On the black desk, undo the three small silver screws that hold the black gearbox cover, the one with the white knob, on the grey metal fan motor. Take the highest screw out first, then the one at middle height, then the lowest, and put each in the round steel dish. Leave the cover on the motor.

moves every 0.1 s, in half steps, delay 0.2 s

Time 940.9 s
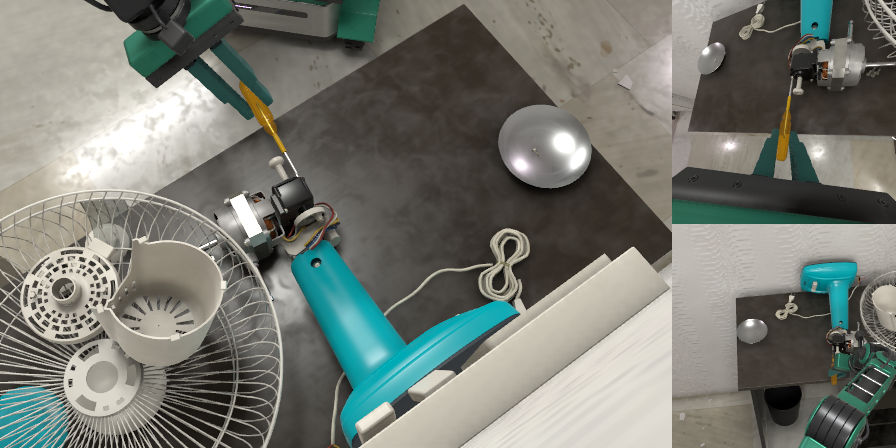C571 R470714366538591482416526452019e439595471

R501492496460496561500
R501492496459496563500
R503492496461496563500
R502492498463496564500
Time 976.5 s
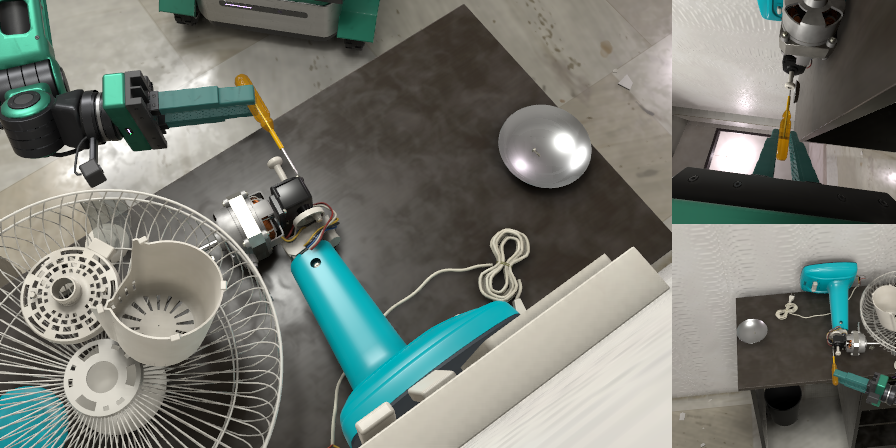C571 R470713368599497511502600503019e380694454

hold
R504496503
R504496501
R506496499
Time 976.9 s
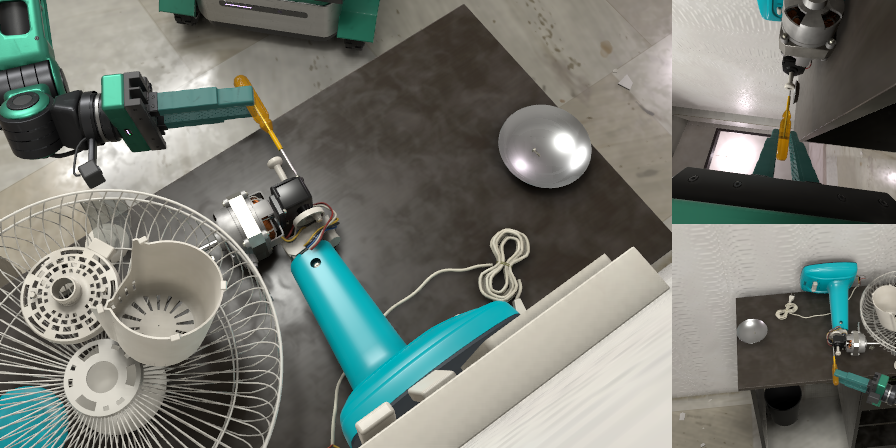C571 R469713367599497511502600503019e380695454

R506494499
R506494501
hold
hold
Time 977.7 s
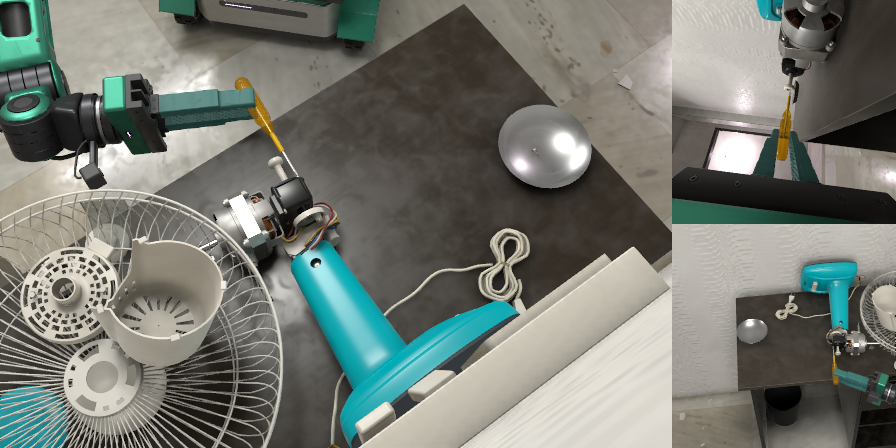C571 R470713367599503512497600500019e380688453

R506496499469500550500e547358480
R506496499471500551500
R506496499471500549500
R504496497469498550500
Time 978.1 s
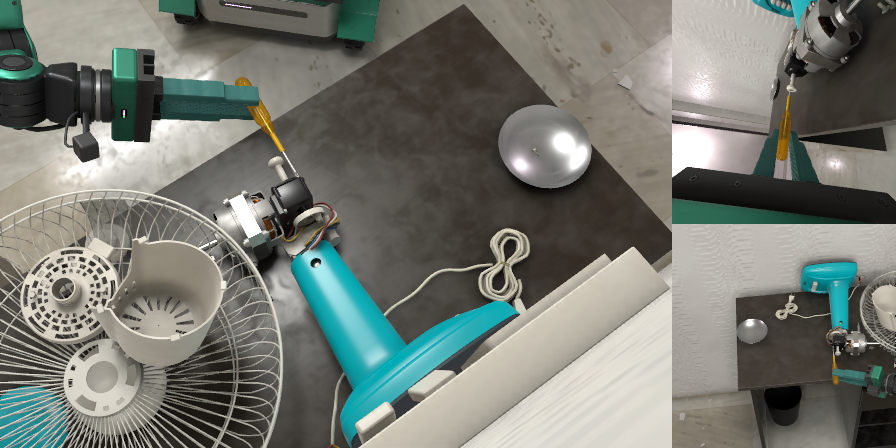C571 R470713367594532510470594484019e383662451

R504498497469498550500
R504496497467500554500
R504496497464498560500
R503496496464498562500
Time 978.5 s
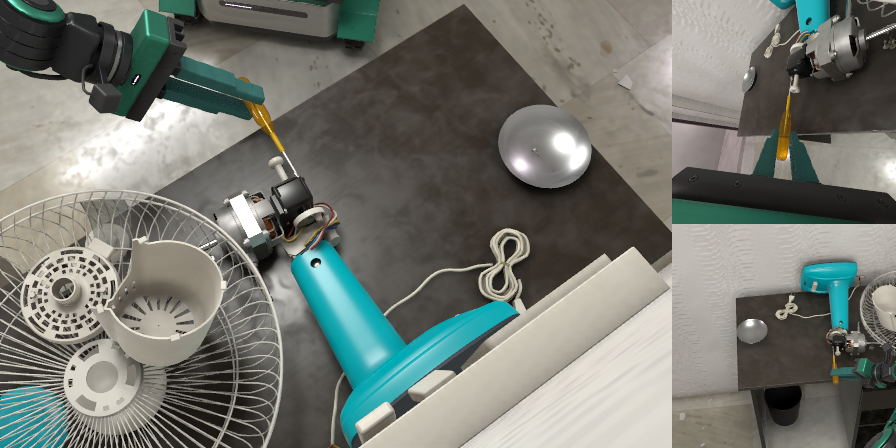C571 R470714367574567499437569465019e407618457

R503496494462498562500
R501494494462498560500
R501492494462496562500e631454548
R501492494462496562500
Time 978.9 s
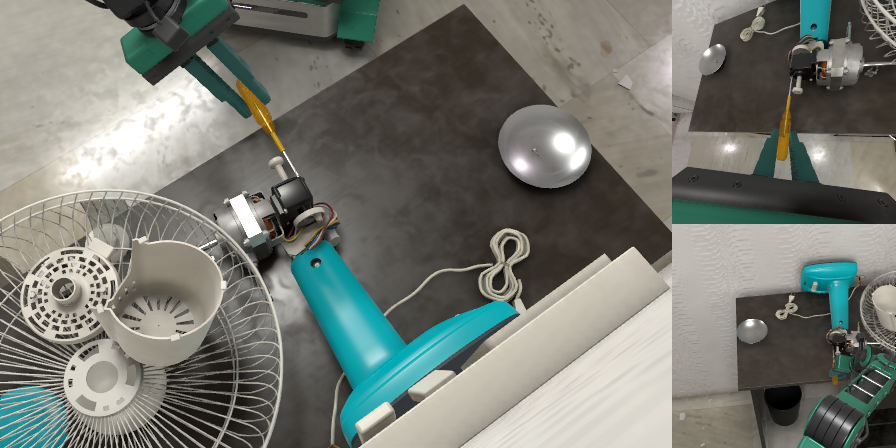C571 R469714367539590480416526452019e439594471

R503494496461496563500
R503494496461496563500
R503494496461496563500
R502494498461496563500
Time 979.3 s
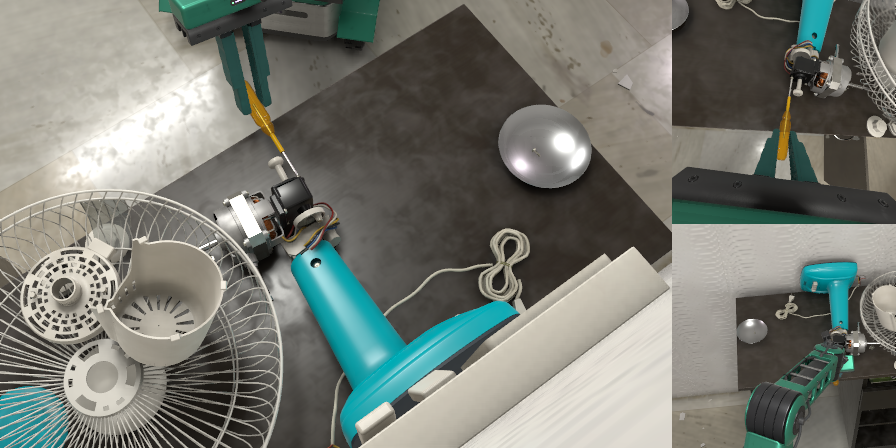C571 R469714366504591460415482450017e458588481

R502492498461496563500
R502492498464494562500
R502494498463494564500
R502494498463496566500
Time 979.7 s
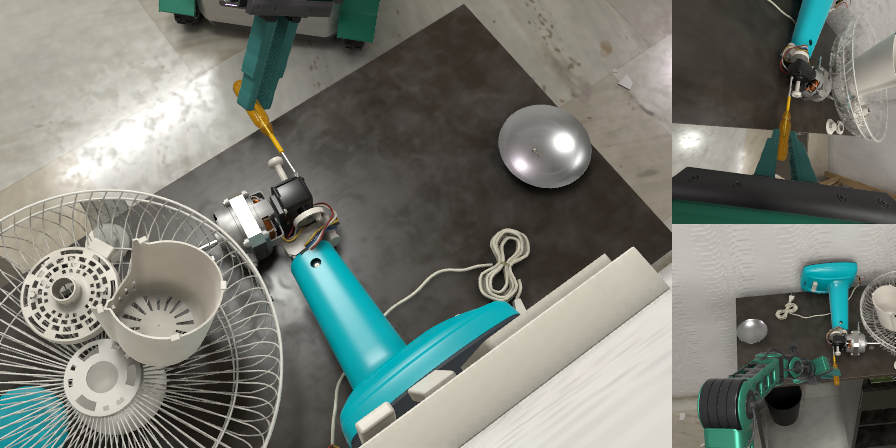C571 R469714366463567435439430463017e491597487

R502494498463496564500
R502494498466496560500
R504494499473496549500
R504494499481498536500
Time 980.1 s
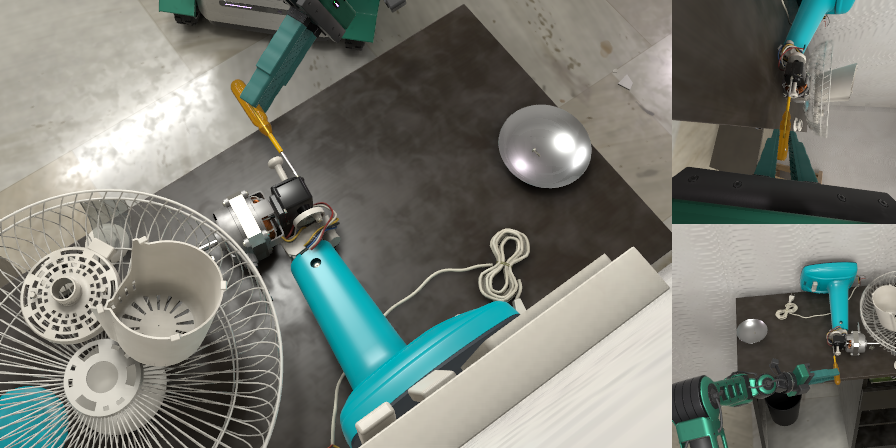C571 R468713366445532423472406481017e512616487

R504494499
hold
R502496498500498502500
hold
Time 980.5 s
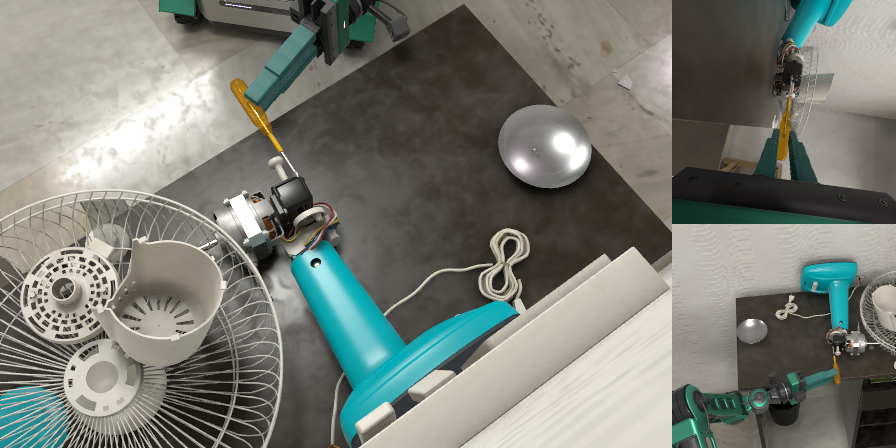C571 R468713366440505420498400495017e525638486

R502496500
R503496506498502500500
R501496510501504496500
R498498512511502481500
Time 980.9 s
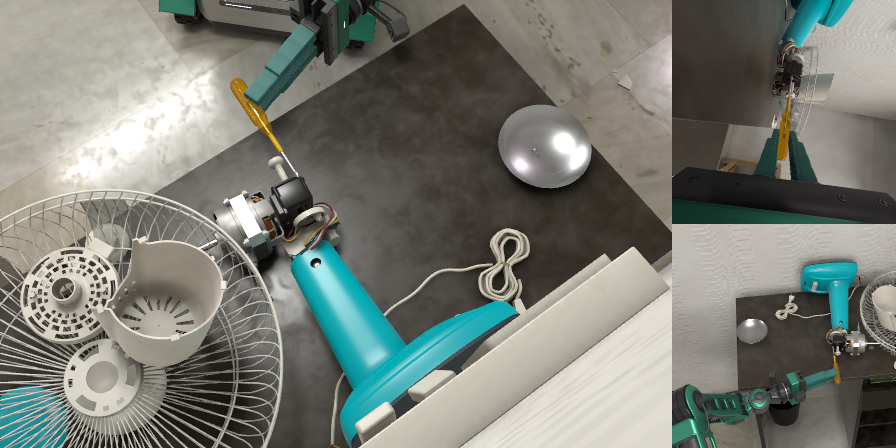C571 R468713366440505420498400495017e525638486

R497498510521502464500e444406495
R497496506531502450500e415372499
R499498504536502438500
R501498504539502431500
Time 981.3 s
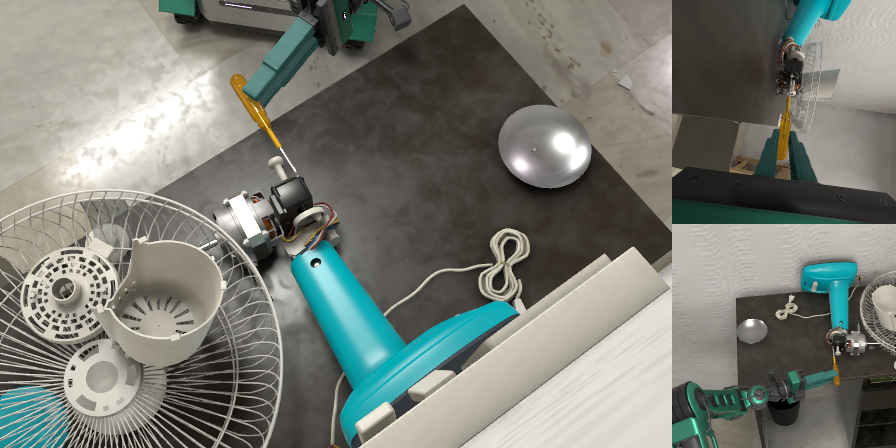C571 R468713367441523423481403486017e515619488

R502498502544502423500
R502496502545500421500
R502494502542498427500
R502496502539500431500
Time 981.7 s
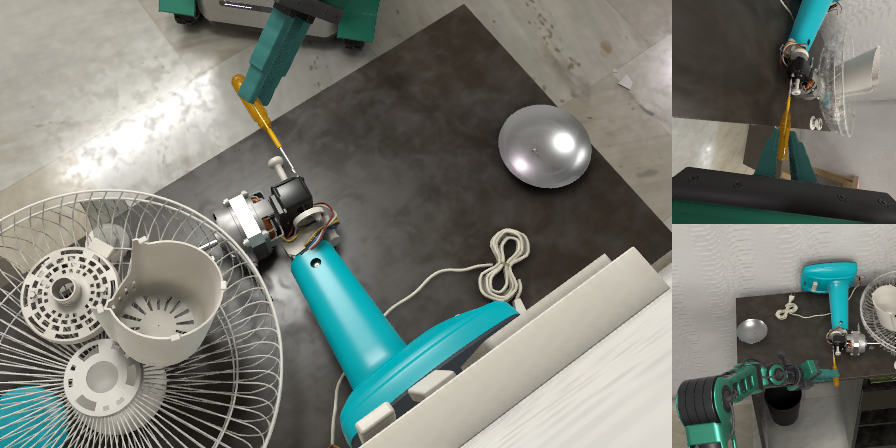C571 R468713368459564435442427465017e491596488

R502498502537500434500
R498496502534500438500
R498498502534500438500
R497500504536500438500
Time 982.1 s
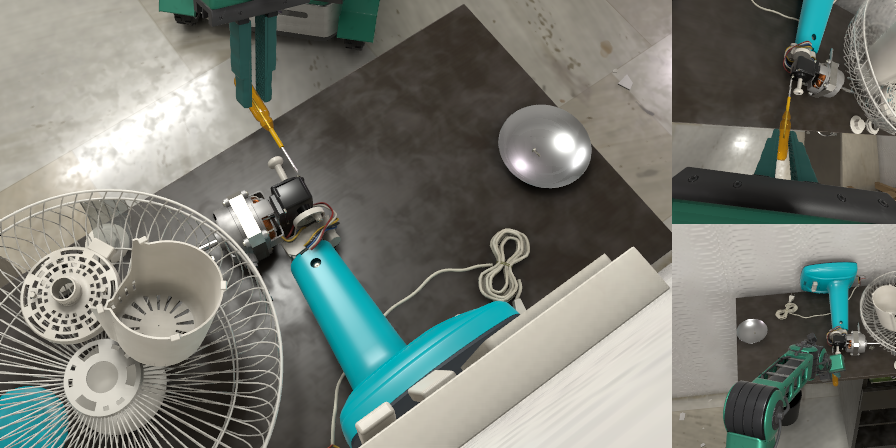C571 R469713368499591458416476451017e462587484

R496502503536500438500
R497502504534500438500
R496502501534502438500
R498500502532502438500
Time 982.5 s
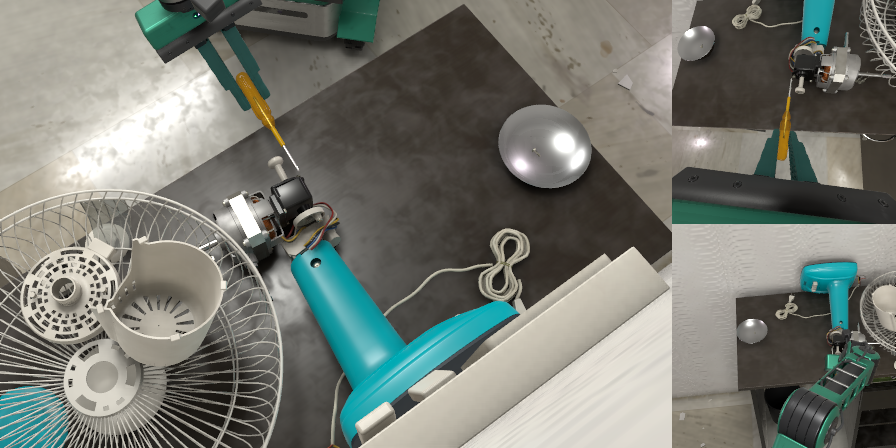C571 R469712368542589484418530452017e428599467

R496502501532502442500
R496502503529502445500
R497500504527502449500
R497500504527502451500
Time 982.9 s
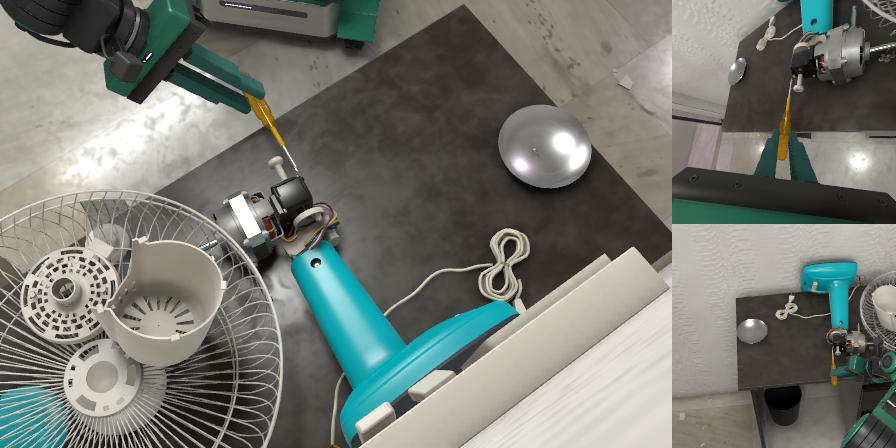C571 R469712368575566502438571465017e399628455

R499504504529502451500
R501502504527502449500e449728487
R499502504527502449500e468720500
R497500504529502451500e491704505
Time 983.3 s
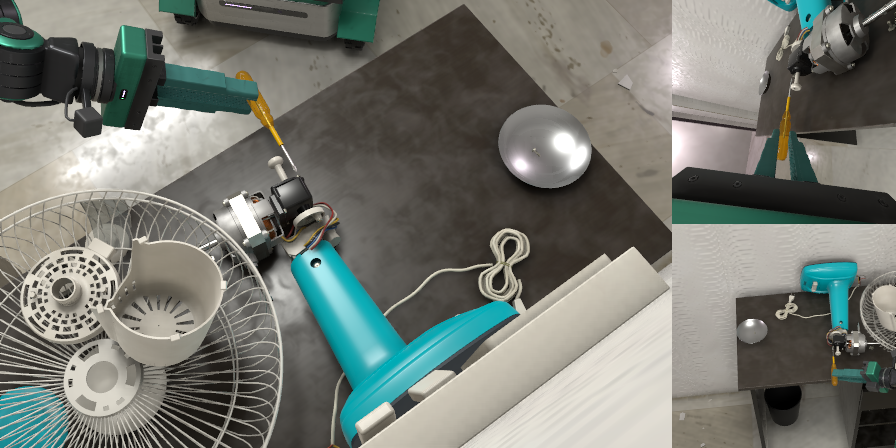C571 R469712368593536511466592482017e382664452

R501500504526502455500
R503500504516502468500
R506498503508500485500
R506494501
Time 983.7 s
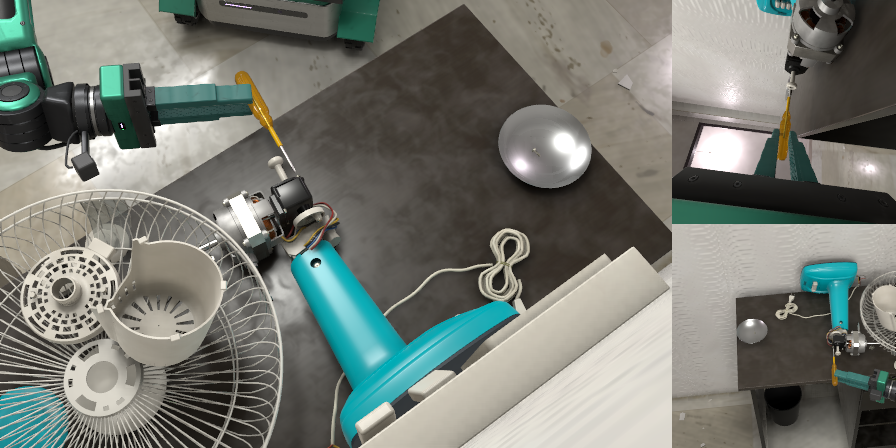C571 R468712368599505514495600499017e379689454

hold
R504498503
hold
hold
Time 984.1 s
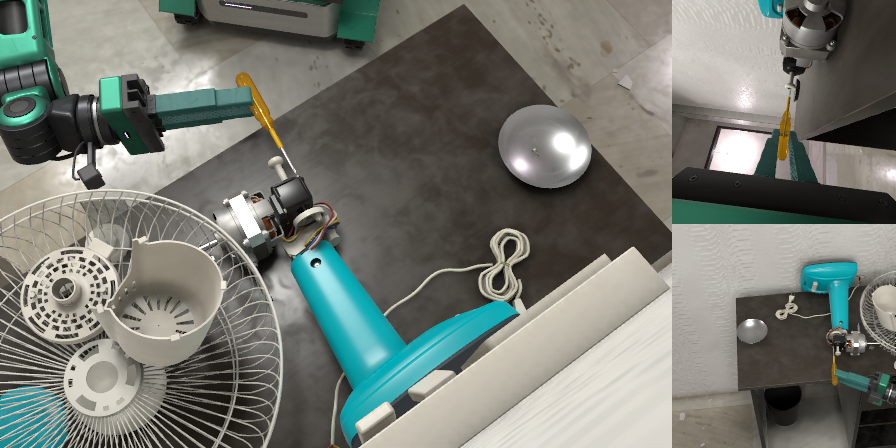C571 R469713367599497514502600503017e380696454

hold
R501496508498500502500
R500496514495500505500
R502494516490500517500
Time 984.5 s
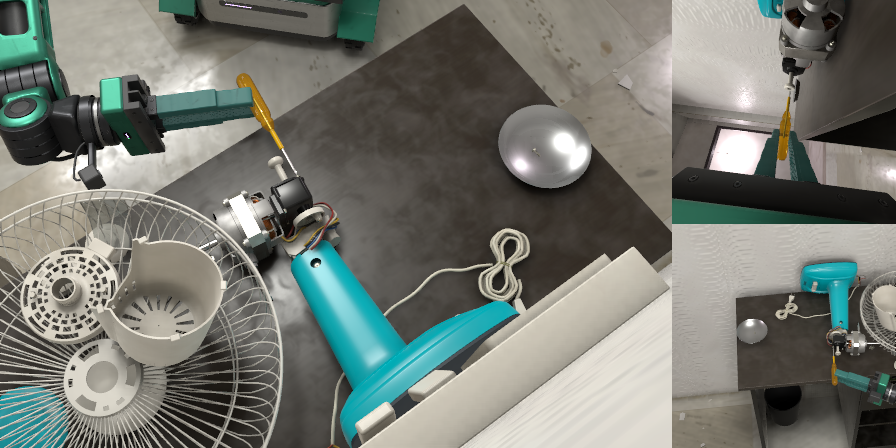C571 R469713367599498514502600503017e380695454

R506492517482500528500
R512490516477498537500
R514492514474498545500
R515494512474498547500
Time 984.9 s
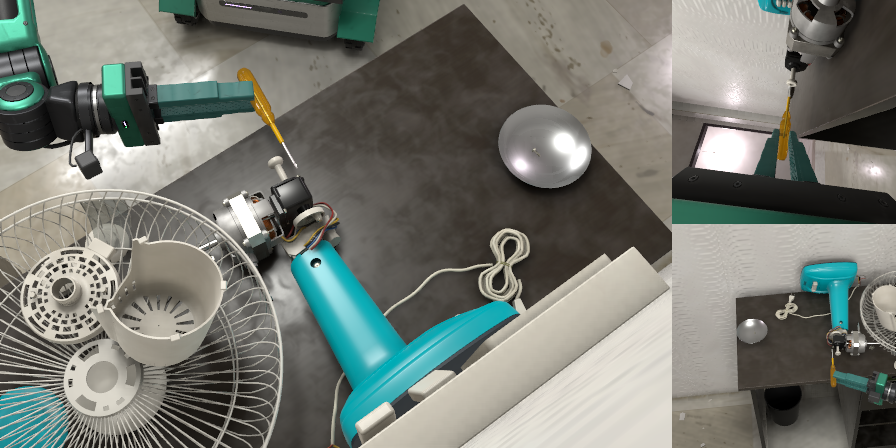C571 R469713370598513513488599494017e377675454

R515492512474500547500
R515494510474500547500e568356505
R515494510471498549500e575362516
R515494508471498553500e586368523
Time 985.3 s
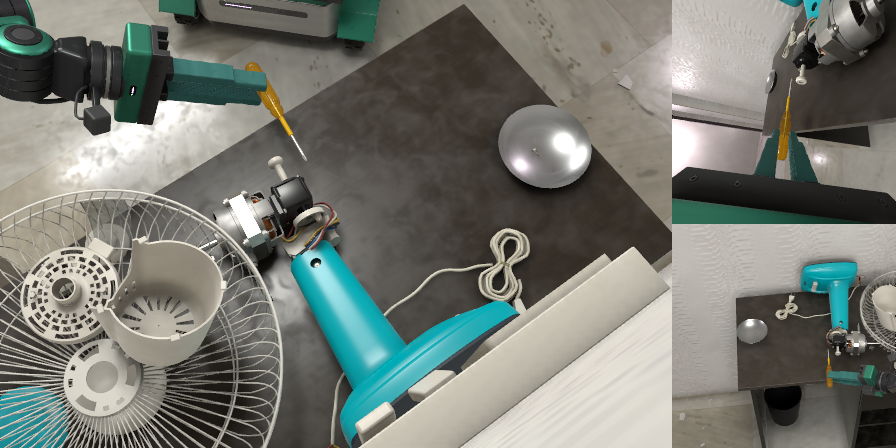C571 R473712372589545509458587476017e387638456

R520496503468500556500e610376525
R529502494466500558500e639390520
R539508479466500558500e654420512
R547510466468500558500e651454502
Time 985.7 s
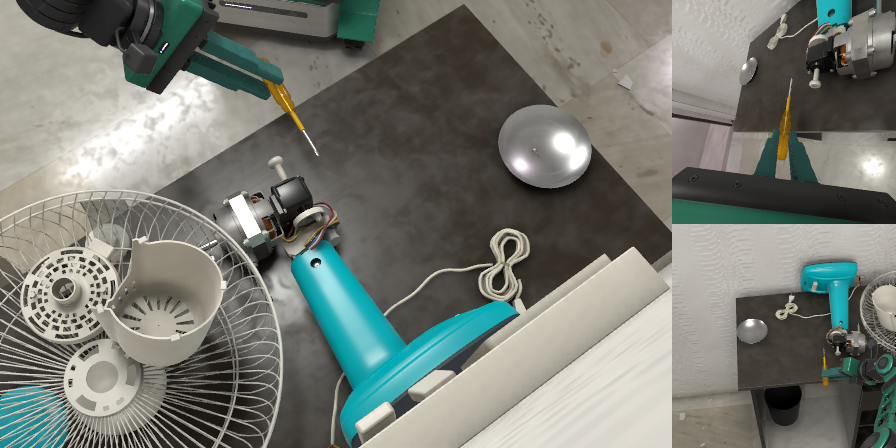C571 R477712372566575496430558458017e409607465

R552516458471500555500
R552522456471500549500
R544526459477500537500
R534530468485500522500
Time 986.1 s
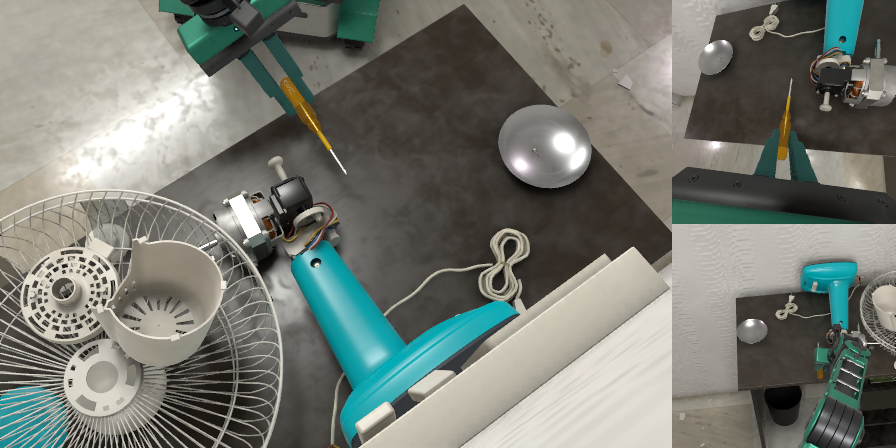C571 R486715365533592478416518449017e438597468

R519530478494500511500
R509520491497500504500
R506512499500500500519
hold
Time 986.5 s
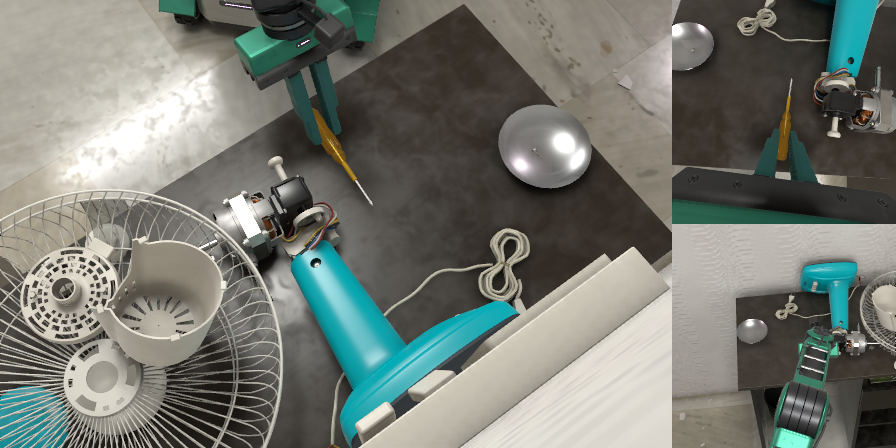C571 R492720359519593469415500447017e448600466

hold
hold
hold
hold
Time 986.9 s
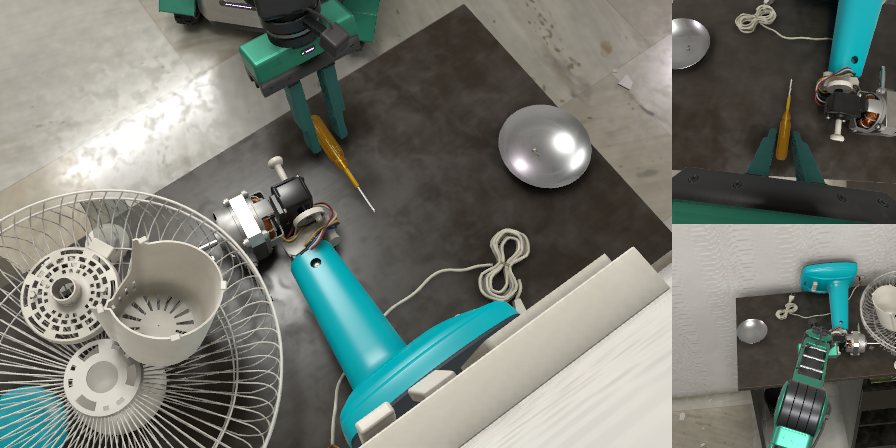C571 R492722358519593469415500447036e449601465

hold
hold
R501500504498500500500
R501502504496500497500
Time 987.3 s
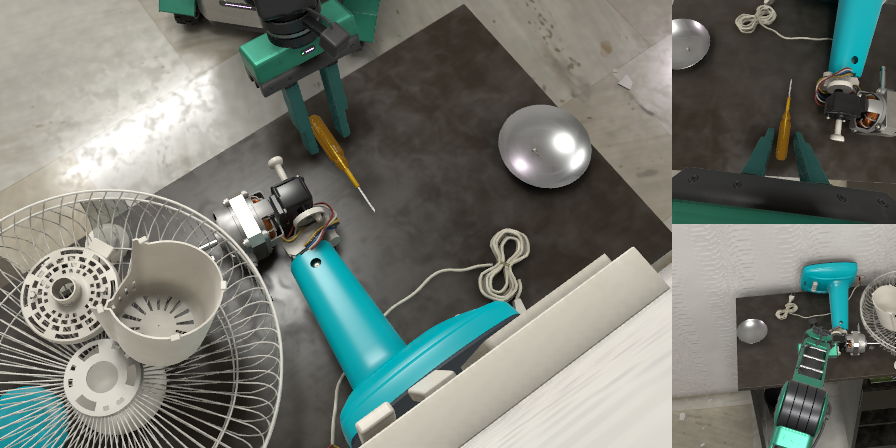C571 R492722358519593469415500447036e448601465

R501506504494500497500
R500508502494500497500
R502506502496498497500
R499504504496498497500
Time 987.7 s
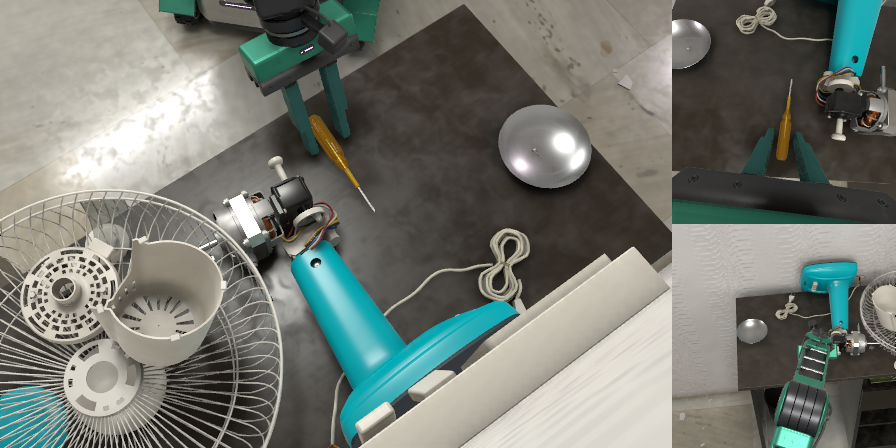C571 R493723358521592467415500447036e448600466

hold
R500498502
hold
R500498502500500500464
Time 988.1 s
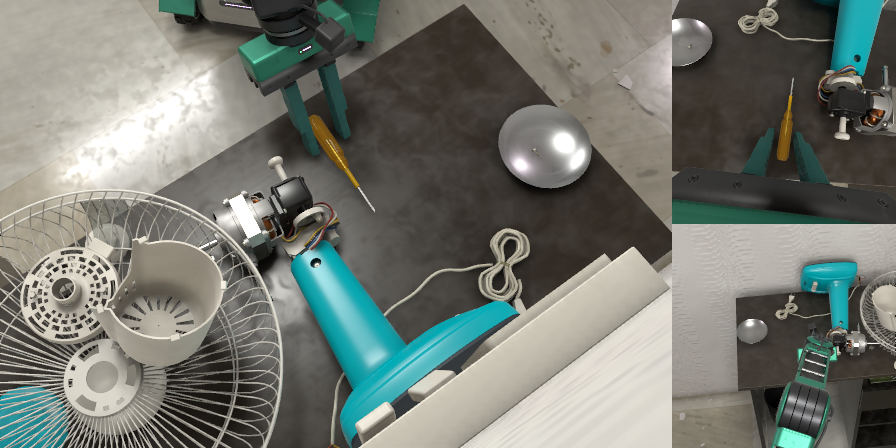C571 R493724359522591465415500447036e447600466

hold
hold
hold
hold
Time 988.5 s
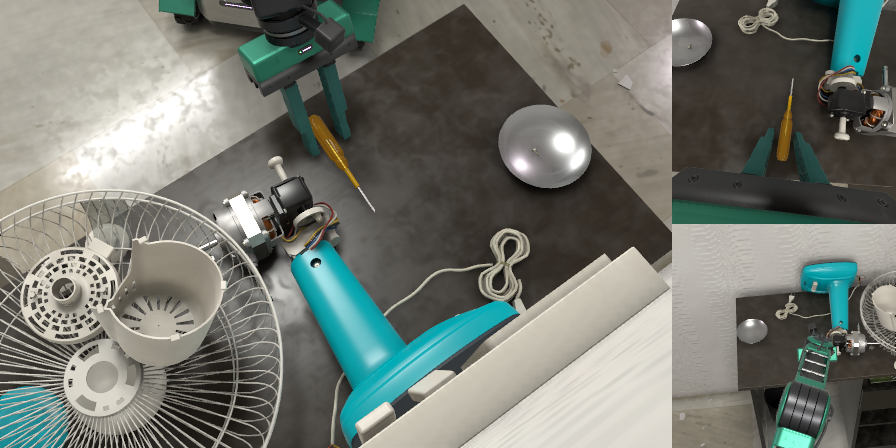C571 R493724359522591465416500447036e447600466

hold
hold
hold
R502492502
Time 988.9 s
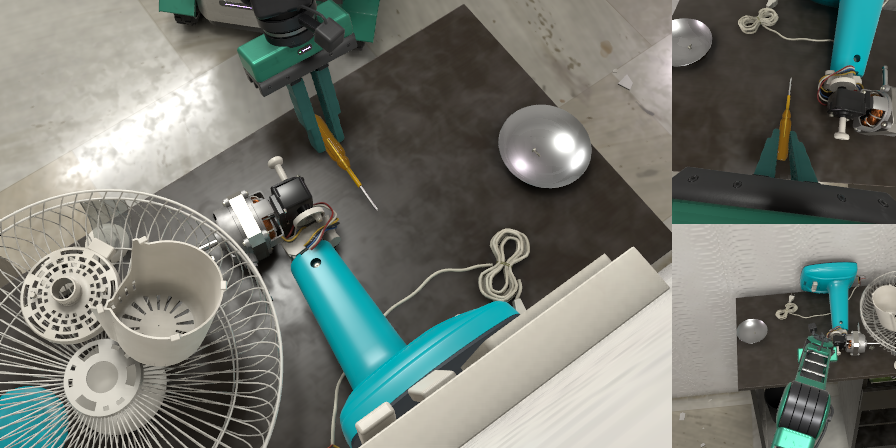C571 R493724359522591465416500446017e447600466

R499482504
R492468513500502500500
R480460526502504500500
R466460542502504500500
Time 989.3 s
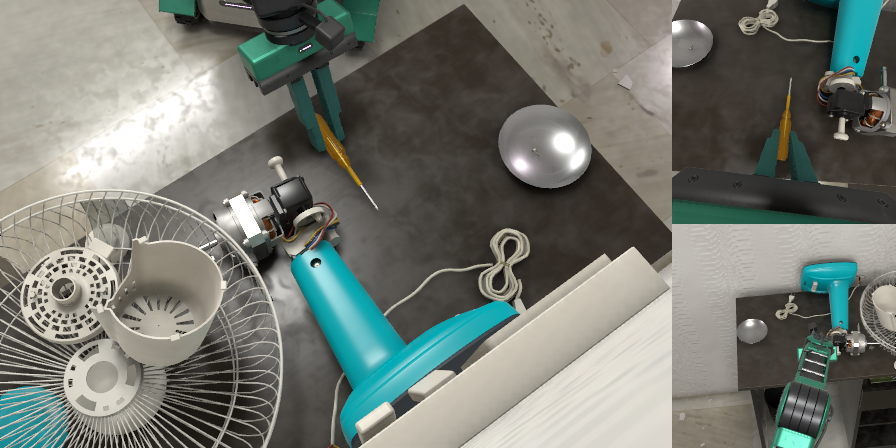C571 R492722359522591465415500447017e446598468

R452462554504504501500
R438472554504504501500
R430484543502504500500
R431496521
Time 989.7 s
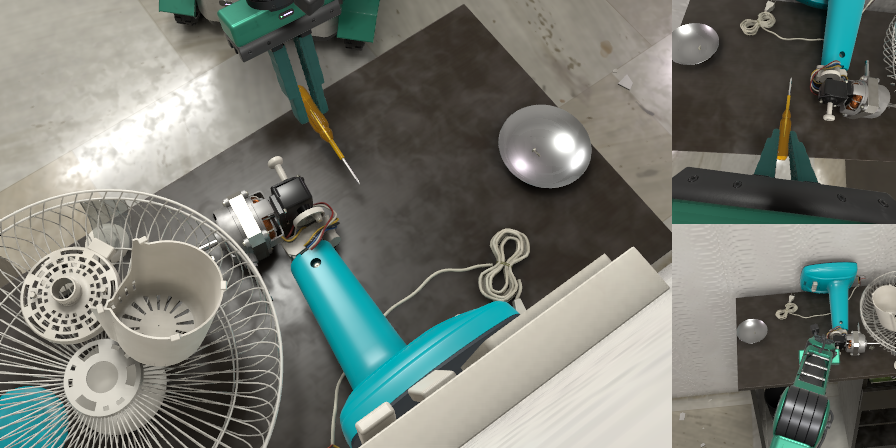C571 R484714368521592466414501449017e441589477

R441502502
R455504490
R472500484
R490500487
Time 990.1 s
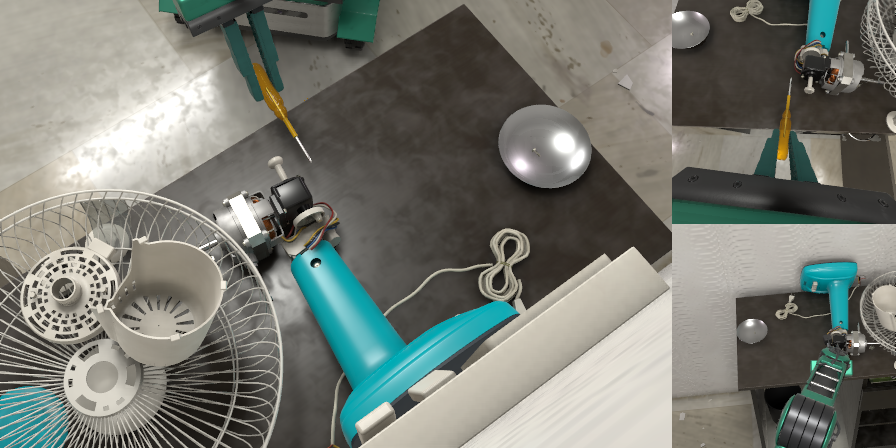C571 R470714371520592466413501450017e436587479

R497498492500500502500
hold
hold
R502498500
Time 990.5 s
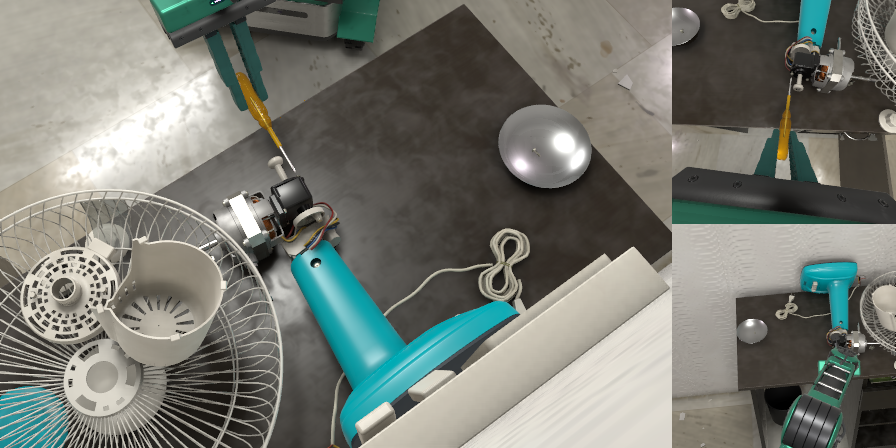C571 R468714368520592466413501450017e436589478

hold
hold
hold
R500496500
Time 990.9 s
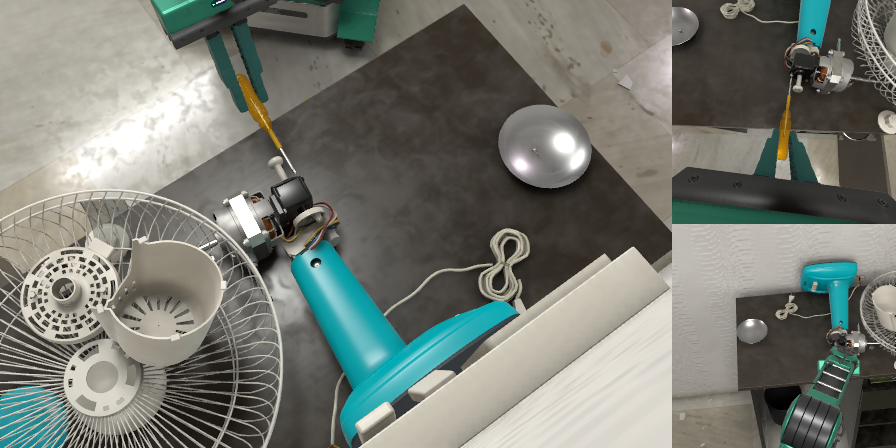C571 R468714368520592466413500450017e436589477

hold
R502496498
hold
R504498499
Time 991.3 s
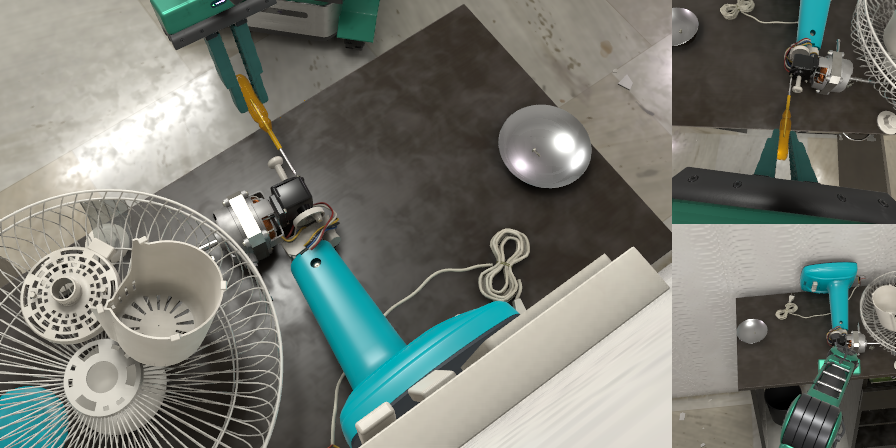C571 R468714367520592466413500450017e436589477

hold
R504498497
R504498497
R503498496
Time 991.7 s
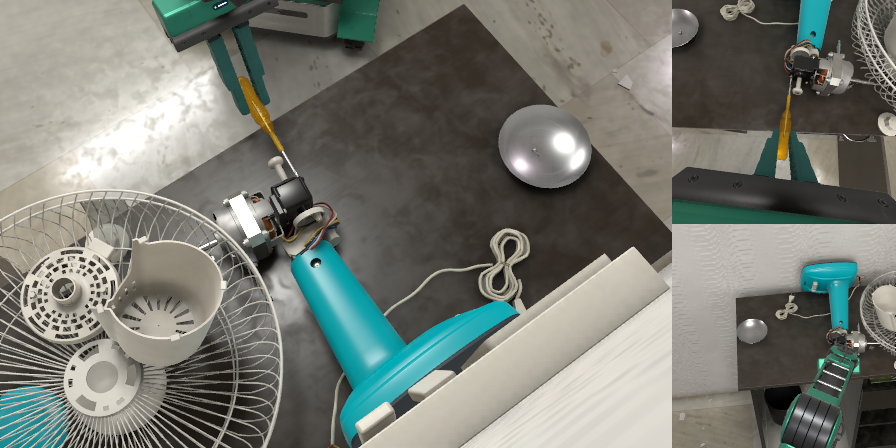C571 R469714367520592466413500450017e436589477

hold
hold
R504498497492502511500
R503496496484500526500
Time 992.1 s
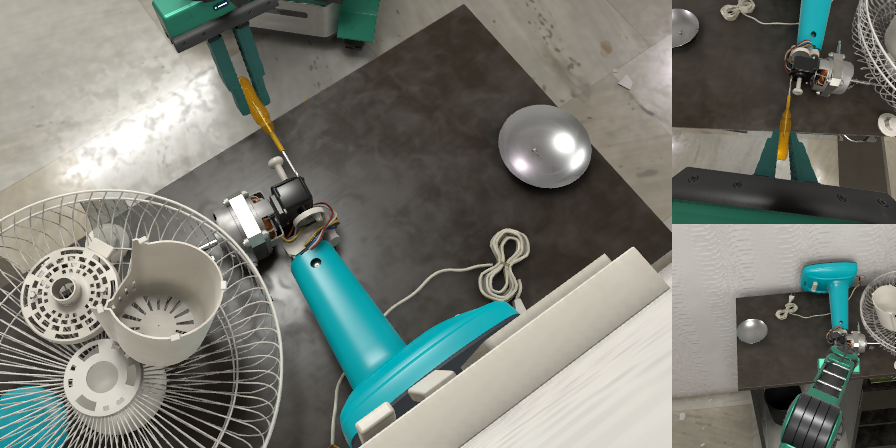C571 R469714367520592467413501450017e436589476

R503496496474500543500
R501496496469498554500
R503494496464500562500
R501494496464498562500
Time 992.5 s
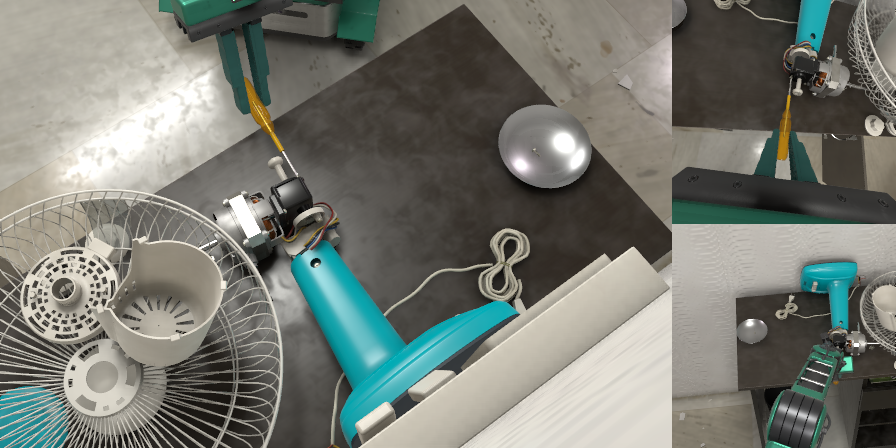C571 R469714367505591458415482451017e446587480

R501494496464496562500
R501492496464496562500
R503492496464498562500
R503492496463498564500
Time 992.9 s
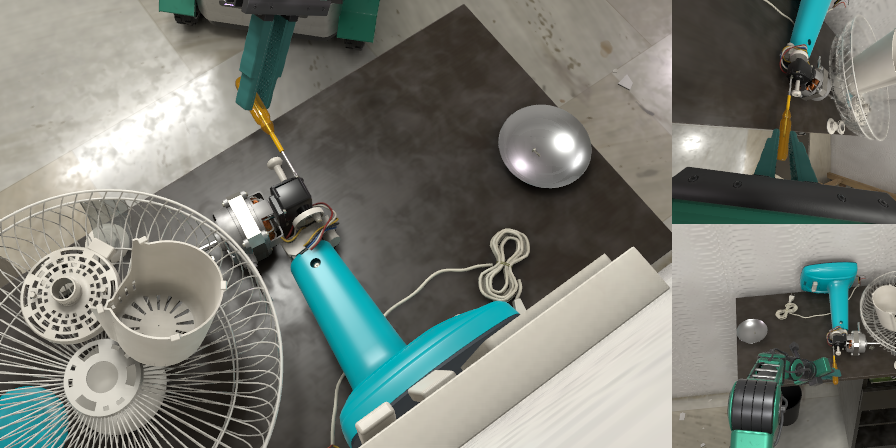C571 R468714366469571437433436461017e470591481

R503492496463496564500
R504492497464496562500
R504492497471498551500e600650475
R504494497479498538500e576624490
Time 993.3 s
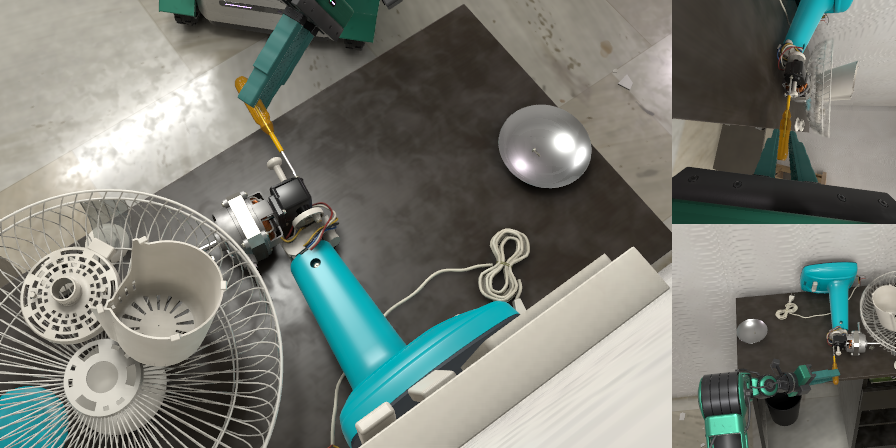C571 R468713366446533423470407481017e497612476

R504494497487498521500e543580494
hold
R504494497
hold
